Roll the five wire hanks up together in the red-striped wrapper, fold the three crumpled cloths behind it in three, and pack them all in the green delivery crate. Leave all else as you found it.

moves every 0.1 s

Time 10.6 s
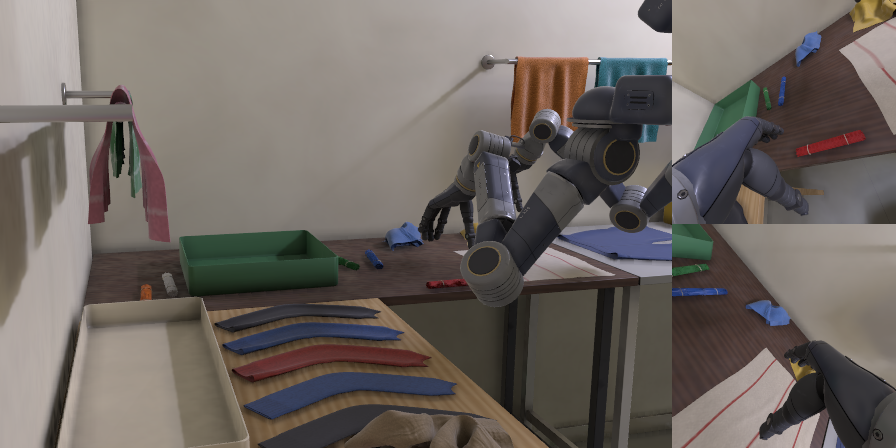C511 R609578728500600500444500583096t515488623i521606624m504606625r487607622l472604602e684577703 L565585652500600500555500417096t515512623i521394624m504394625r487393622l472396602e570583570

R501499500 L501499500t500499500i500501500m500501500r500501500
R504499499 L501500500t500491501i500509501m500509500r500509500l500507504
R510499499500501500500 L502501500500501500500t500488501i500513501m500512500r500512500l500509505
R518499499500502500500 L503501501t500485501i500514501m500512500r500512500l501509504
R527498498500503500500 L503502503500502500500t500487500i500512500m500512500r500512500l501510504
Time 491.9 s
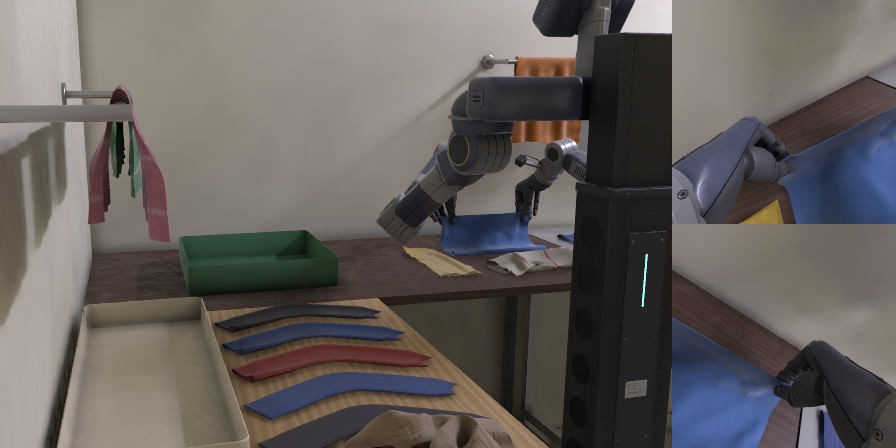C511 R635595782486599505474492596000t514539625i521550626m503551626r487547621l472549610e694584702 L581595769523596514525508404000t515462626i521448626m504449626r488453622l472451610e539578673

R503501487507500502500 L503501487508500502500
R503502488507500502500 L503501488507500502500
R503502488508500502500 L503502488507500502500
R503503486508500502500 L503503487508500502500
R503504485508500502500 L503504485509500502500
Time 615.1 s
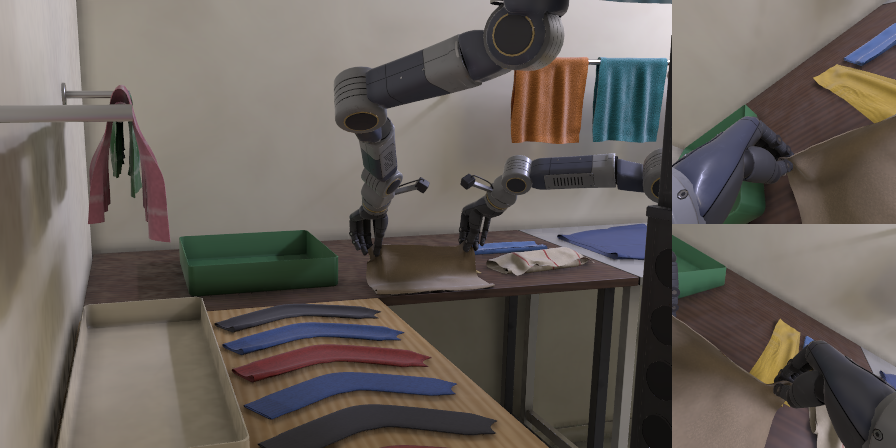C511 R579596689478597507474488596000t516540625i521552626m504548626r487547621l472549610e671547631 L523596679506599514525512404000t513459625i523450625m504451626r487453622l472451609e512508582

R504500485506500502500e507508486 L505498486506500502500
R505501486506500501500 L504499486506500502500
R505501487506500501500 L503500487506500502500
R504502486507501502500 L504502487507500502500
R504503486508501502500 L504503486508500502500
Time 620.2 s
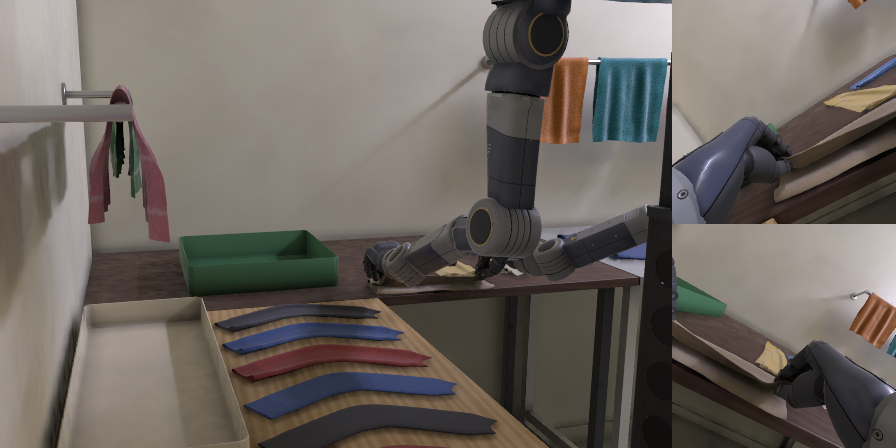C511 R585608667465575557481435573000t516540625i521551626m504547625r487547621l472549610e673557587 L529607657492576565520565427000t513459625i523450625m504451626r487453622l472451609e567557540

Rt501519492m500495497 Lt503482493
Rt500512495i500493497m500500498r500505501l499504500 L501499498t503489496i498505498m500501498r500496500l500496501
R502498499t500500498i500504499m500509499r500508500l499509500 L501498498t502501498i499494500m500492499r500490500l499490501
R501498497t499492500i500510500m500515501r500511500l500514500 L501498498t502509500i499488501m500489499r500486500l500488500
Rt499491500i499511500m500513501r501508499 L501498497t502511501i499485501m501488500l500489500
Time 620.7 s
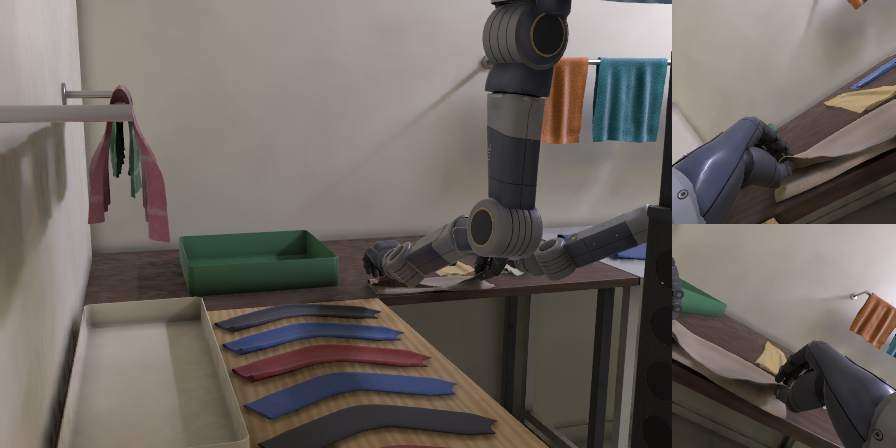C511 R585607667465575557481435573007t515536624i521558625m504559625r487556621l472561610e673557587 L529607656492575565520565427006t515464624i522442626m504442625r487441622l472440609e567557540

R501498498r500508500 L501498497t501509501i499491500r500493500l501494499
R501498497t500497500i500503500m500502500l501502500 L501498497t500503500i499498499m500497500l501496500
R502498495 L502497496501500501500r500499500
R503499493i500499500l500501500 L502497493l500499500
R503499491 L503497492e492498489
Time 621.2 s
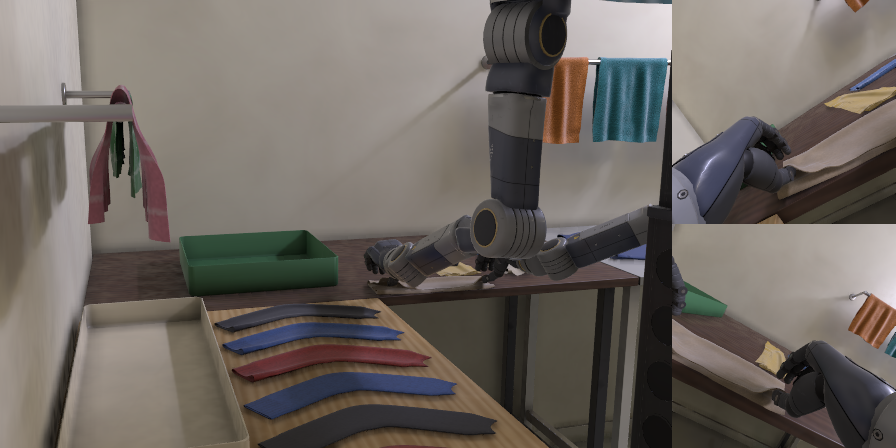C511 R585607665465575557481435573017t515531624i521563626m504563625r487562621l473565609e673557584 L530606654491575566519566427017t515469624i521437625m504437625r487437622l473435609e568556538

R502498491 L503498491e486496486
R502497490 L503497490e484495485
R503497490499500500500 L503497489499500499500e482494485
R504498489 L503497489498501499500e481493485
R504497489499500500500 L504497490e482493486
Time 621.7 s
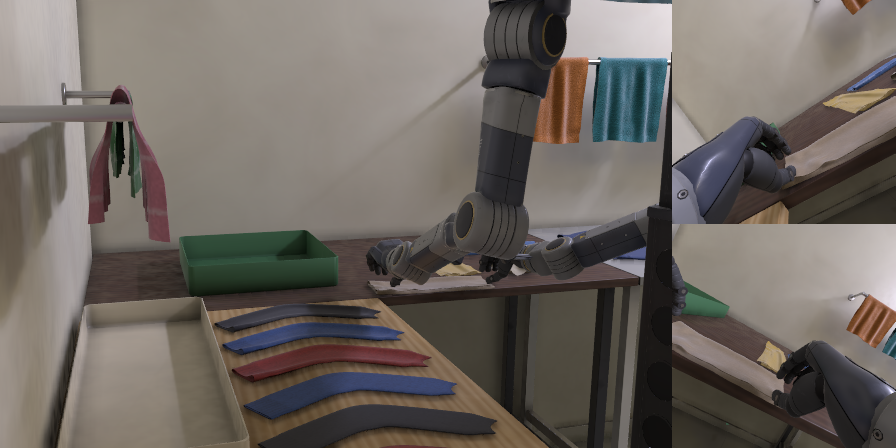C511 R587606660465575556481436574017t515531624i521562626m504563625r487562621l472565609e674555577 L531605649492576564520565426017t515469624i521437625m504437625r487437622l473435609e559553529

R503497490 L504497490499500500500e484493487
R503496490498500499500 L504497490498500500500e485492488
R503495492496500499500 L502494492496500499500e487492490
R503492494494500499500 L502491494494500498500e489493492
R502491495493500498500 L502490495493500498500e490494493
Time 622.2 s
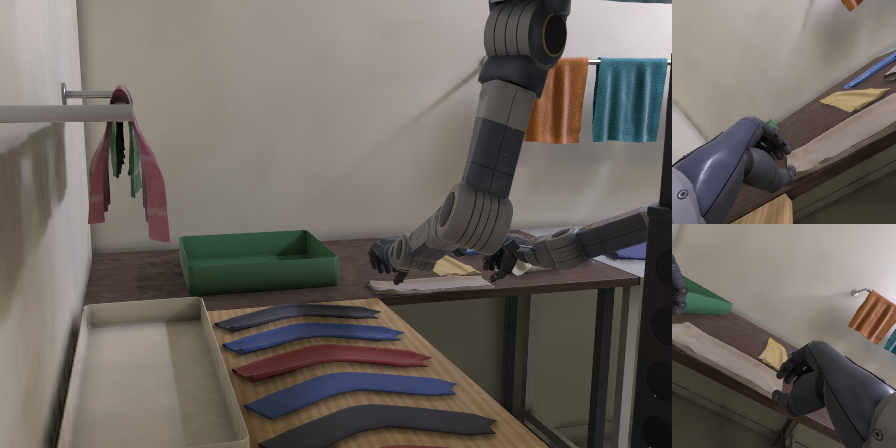C511 R588603655467580550479442579017t515531624i521562626m504563625r487562621l472565609e673553569 L532603644494581558521558421017t515469624i521437625m504437625r487437622l473435609e552549523

R502490496493500498500 L502490495493500498500e492495494
R502490496493500499500 L502491495493500499500
R502491495494500499500 L502491496494500499500
R501494497 L501494497
hold
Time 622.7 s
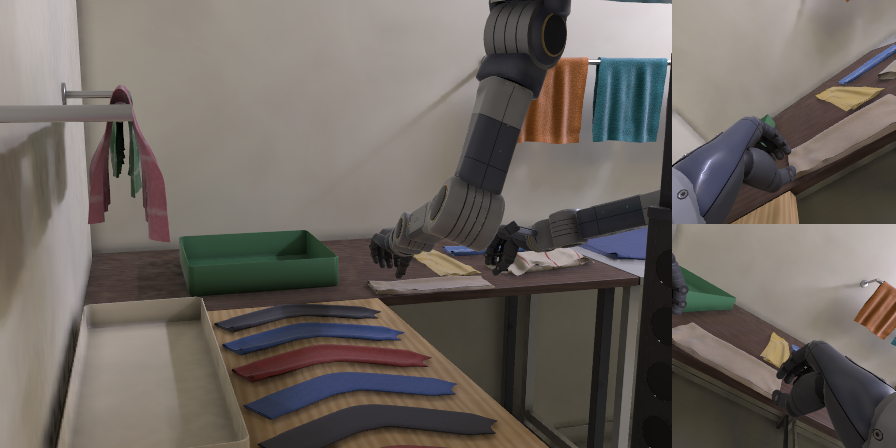C511 R588599653469585542478450584017t515531624i521562626m504563625r487562621l472565609e667549559 L533599642496586550522550416017t515469624i521437625m504437625r487437622l473435609e548547521

hold
hold
hold
hold
R501500498
hold
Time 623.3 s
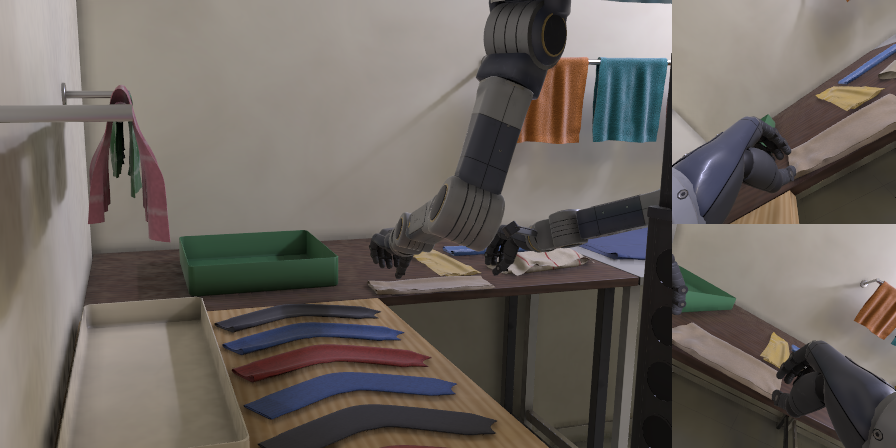C511 R588600653469585542478450584017t515531624i521562626m504563625r487562621l472565609e667549559 L533599642496586551522550416017t515469624i521437625m504437625r487437622l473435609e548547521

hold
R501501500i500501500r500501500l500501500 L502500500t500501500i500499500m500499500r500499500l500499500
R497502501499499501500t500491500i500510500m500509500r500510500l500509500 L503502502499501498500t500510500i500491500m500490500r500490500l500490500
R493503503497499501500t500484500i500517500m500515500r500517500l499516500 L505504504498502496500t500517500i500484500m500484500r500487500l500485501
R492504504496499501500m500514500l500513500e493504508 L505505504498502495500m500486500r500489500l500486500
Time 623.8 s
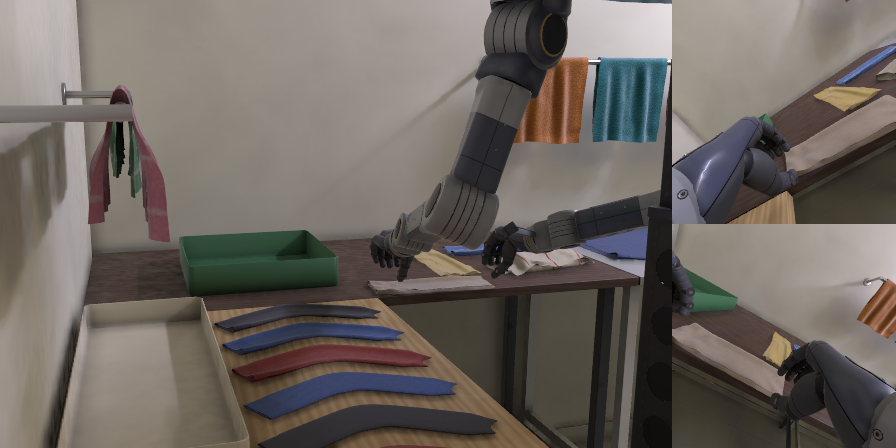C511 R587601653468586540478452585033t515523624i521572626m504571626r487572622l472574610e666550560 L534600643499587549522548415035t515478625i521428625m504428625r487429622l472426610e545546522

R491505504497499501500l500508499e495504509 L505505504498502495500t500508500r500492500
R491505503497499502500m500503500 L505505504498502495500r500495500
R491504503496499502500 L505504505498502496500
R491504503496499502500t500499500 L506504505498502496500
R491505503497499501500 L505505504498502495500
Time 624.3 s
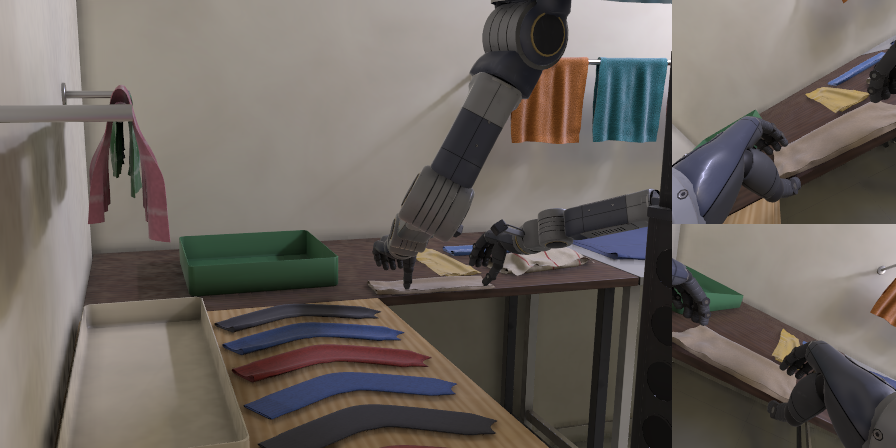C511 R581604655465587534477457587049t515515624i521579626m504579626r487580621l472582609e662551565 L536603646509589546523543413050t515486624i521421625m504421625r487420622l472418609e537544526

R491504504497499501500 L506505504499502495500
R491504504497499501500 L505505505499502496500
R491504503497499502500 L506505505498502495500
R492505503497499502500 L505505504498502496500
R496505503497499501500 L503505503499501497500
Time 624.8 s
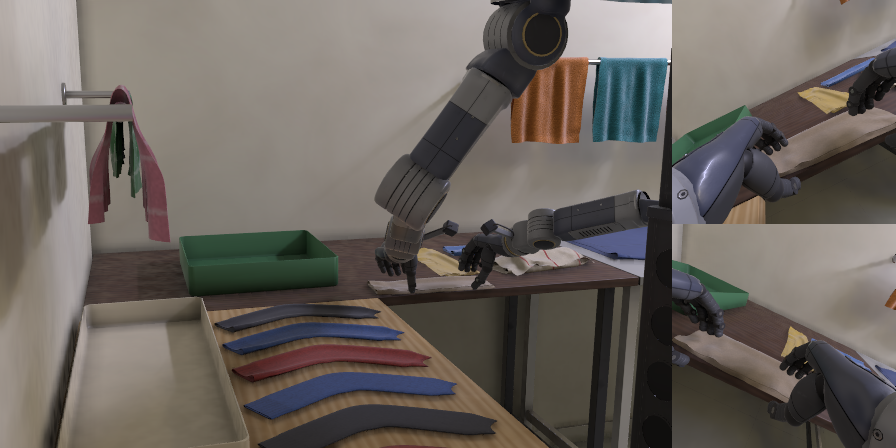C511 R576607657463588528477462589050t515514624i521579626m504579626r487580621l472582609e659553570 L539606648518589542523538410050t515486624i521421625m504420625r487420622l472418609e529541533

R500506501 L502506501499500499500
R501506500499500500500 L501506500499500500500
R501507500 L501506500499500500500
R501507500499500500500 L501506501499500500500
R501506500499500500500 L501507501499500500500
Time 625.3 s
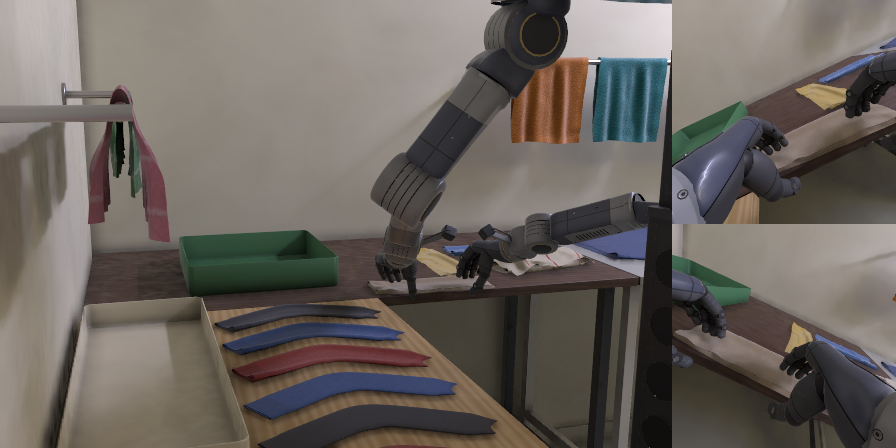C511 R575610657463589526476464590050t515514624i521579626m504579626r487580621l472582609e658553572 L539610649520589541524536410050t515486624i521421625m504420625r487420622l472418609e529541535

R501507501499500500500 L500507500499500500500
R501506501499500500500 L501506500499500500500
R501503500
hold
hold
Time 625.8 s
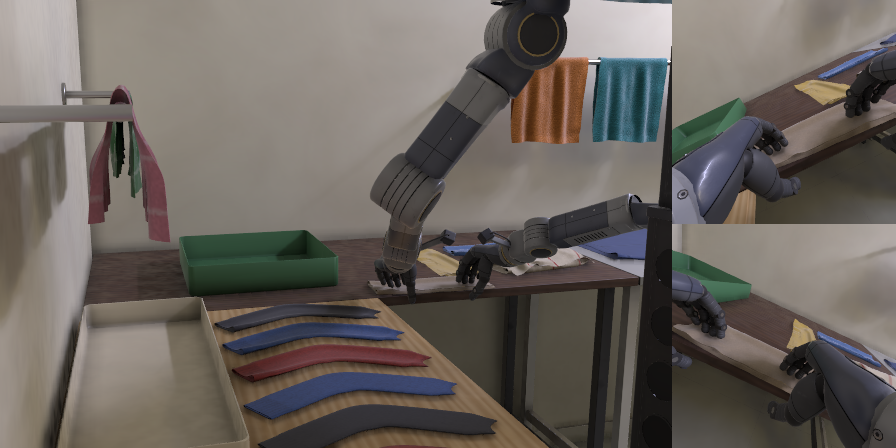C511 R575613658463590524476466591050t515514624i521579626m504579626r487580621l472582609e657553573 L539613649520590539524535409050t515486624i521421625m504420625r487420622l472418609e529541537

R501500499 L501501499
R501501499 L502502499
R501501497 L502501498
R502500495 L502500495
R503500494501500500500 L503499494
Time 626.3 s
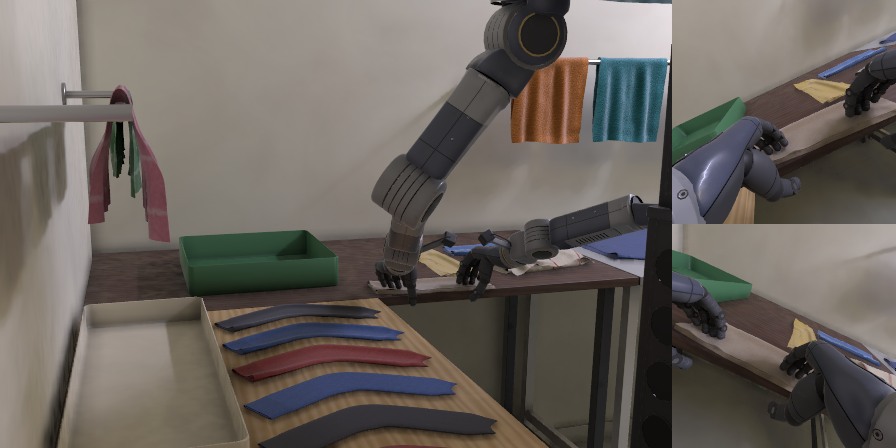C511 R575614657463590524476466591050t515514624i521579626m504579626r487580621l472582609e658553572 L539614648520590539524535409050t515486624i521421625m504420625r487420622l472418609e529541536

R503500494 L503499494501500500500
R503500494 L503499494
R503500494501500500500 L503500494501500501500
R502500494 L502500494
R503500494501500501500 L502499494501500500500
